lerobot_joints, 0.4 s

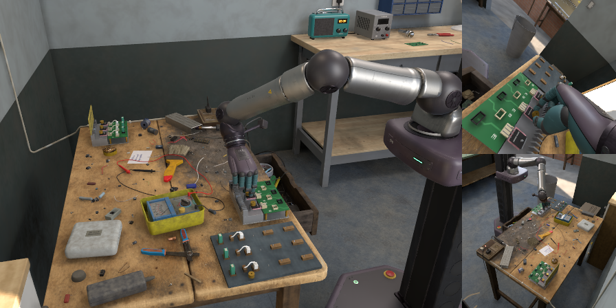R joints -1 75 -48 69 -105 -92 26, 555 -120 59, 0 0 -100, -11 99 0, 1, tips 12 36 124, 19 58 126, 7 45 70, -10 41 62, -22 41 55. Torso joints 692. Base. Camera 860 867 714, -22 -86 -46, -97 25 -1
{"j1.pos": -1.2, "j2.pos": 75.4, "j3.pos": -48.2, "j4.pos": 68.8, "j5.pos": -104.9, "j6.pos": -92.3, "j7.pos": 26.3, "grip.pos": 1, "thumb_x.pos": 11.5, "thumb_y.pos": 35.8, "thumb_z.pos": 124.1, "index_x.pos": 19.4, "index_y.pos": 58.2, "index_z.pos": 126.1, "middle_x.pos": 6.7, "middle_y.pos": 45.4, "middle_z.pos": 69.7, "ring_x.pos": -9.8, "ring_y.pos": 41.2, "ring_z.pos": 62.1, "little_x.pos": -21.8, "little_y.pos": 40.7, "little_z.pos": 55.5, "t1.pos": 691.9, "forward.pos": 0.0, "left.pos": 0.0, "turn_left.pos": 0.0}

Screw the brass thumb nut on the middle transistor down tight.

{"j1.pos": -1.2, "j2.pos": 75.4, "j3.pos": -48.2, "j4.pos": 68.8, "j5.pos": -104.9, "j6.pos": -92.3, "j7.pos": 26.3, "grip.pos": 5, "thumb_x.pos": 16.7, "thumb_y.pos": 32.1, "thumb_z.pos": 123.9, "index_x.pos": 15.6, "index_y.pos": 60.9, "index_z.pos": 125.7, "middle_x.pos": 6.7, "middle_y.pos": 45.3, "middle_z.pos": 69.7, "ring_x.pos": -9.8, "ring_y.pos": 41.2, "ring_z.pos": 61.3, "little_x.pos": -21.6, "little_y.pos": 40.7, "little_z.pos": 55.6, "t1.pos": 691.9, "forward.pos": 0.0, "left.pos": 0.0, "turn_left.pos": 0.0}
